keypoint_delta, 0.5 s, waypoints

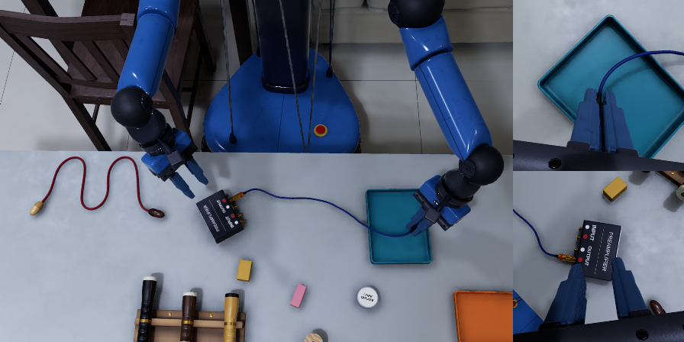R -201 1013 391, 38 85 -37, -66 -3 -75, 30. L 264 1098 316, -36 90 -25, -57 0 82, 8. Camera 1151, -6 92 38, 100 7 0

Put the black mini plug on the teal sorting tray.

R500500500500500500500500500 L468525511504500494496500507
